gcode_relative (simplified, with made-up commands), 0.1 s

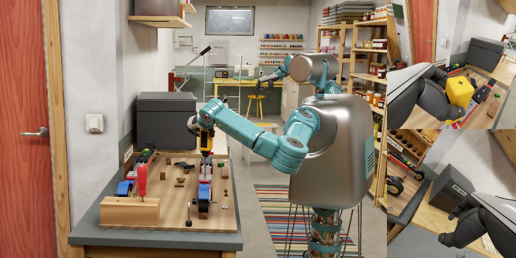R 460 -307 1218, 17 4 -98, 95 26 18, 21, tips 15 22 125, 15 72 126, 6 44 74. L 373 401 1158, 7 -76 -65, -100 -9 0, 37, tips 13 -17 125, 24 -70 126, 6 -69 126. Base. Camera -410 1676 1495, 54 -82 -21, -84 -55 1

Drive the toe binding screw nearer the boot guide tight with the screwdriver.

T1 G91 G1 X0.0 Y0.0 Z0.0 A0.0 B0.0 C0.0 S21.5
T2 G91 G1 X-0.5 Y0.4 Z0.2 A0.0 B0.1 C2.5 S21.7
